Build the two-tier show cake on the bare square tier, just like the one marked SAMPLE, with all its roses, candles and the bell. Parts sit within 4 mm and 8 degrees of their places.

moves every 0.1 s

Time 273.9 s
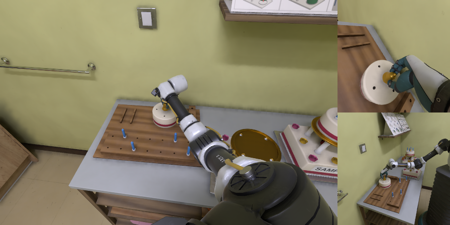C544 R498649419500600500461500592019t515528624i524564625m506560625r490543556l478542551e531610320 E459544

R500503498
R500504498
R500505498
hold
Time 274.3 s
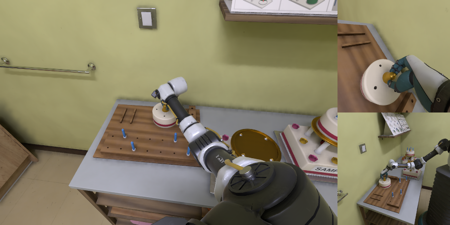C544 R497651419500600500461500592019t515528624i524564625m506560625r490543556l478542551e531610320 E459544

R500500498t499511497
Rt500513496i499493498
Rt500515496m500493497
Rt500516496i499492498
Rt500511497i499495498m500495498
Rt500502500i500499500m500499500
Rt500498500i500502500m500502500
Rt500496500i500504500m500504500
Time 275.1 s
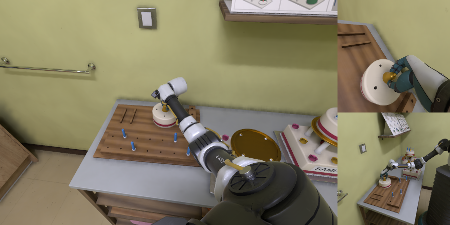C544 R498651419500600501461500592022t515527624i524565625m506561625r490543556l478542551e531610320 E459544

Rt500494500i500507500m500509500r500499501l500500501
Rt500492500i500509500m500513500r500498503l500498504
Rt500496500i500505500m500509500r500497504l500499503
Rr500499506l501498505
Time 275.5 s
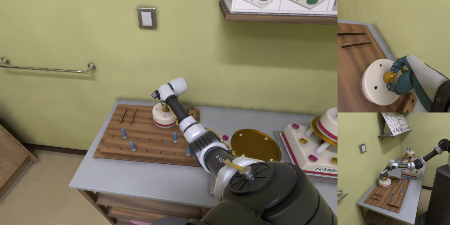C544 R498652418500600500461500592038t515520624i524574625m506573625r490540560l478540554e531610320 E459544

R500495499r500499504l501500503
R500487499l500500503
R500476499t500506500i500496500m500496500r500500504l501499503
R500465498t500505500
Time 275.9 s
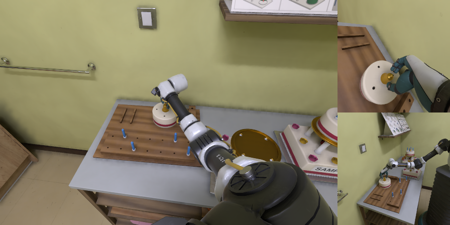C544 R498648419500600500461500592036t515521624i524573625m506573625r490540564l478540558e532609320 E459544

R501458495500501500500t500505500m500496500l501499502
R503453487500502500500t500500499i500501500m500501500
R506457476501504501500t500505499i500499500m500498500r500500499
R509472461501506501500t500499500i500500501m500501500r501500500
